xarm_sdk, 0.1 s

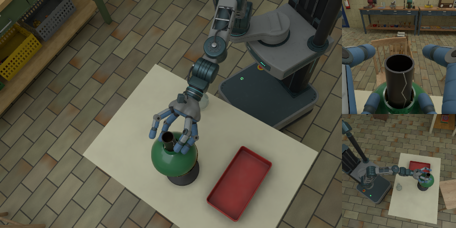R 742 308 1167, 85 47 -26, 18 -71 -68, 107, tips 0 -63 158, 63 0 158, 0 63 157, -63 0 157. Camera 783 689 2143, -9 -43 -90, -86 50 -15
arm.set_servo_cartesian([741.6, 308.2, 1166.6, -110.9, -43.0, -46.5])
arm.set_gripper_position(567)
arm.move_thumb(0.0, -63.4, 157.8)
arm.move_index(63.1, 0.0, 157.7)
arm.move_middle(0.0, 62.6, 157.3)
arm.move_ring(-62.7, 0.0, 157.3)

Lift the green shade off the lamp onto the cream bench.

arm.set_servo_cartesian([743.2, 309.3, 1166.8, -110.7, -43.0, -46.7])
arm.move_thumb(0.0, -63.6, 157.7)
arm.move_index(62.9, 0.0, 158.0)
arm.move_middle(0.0, 62.3, 157.3)
arm.move_ring(-63.1, 0.0, 157.3)
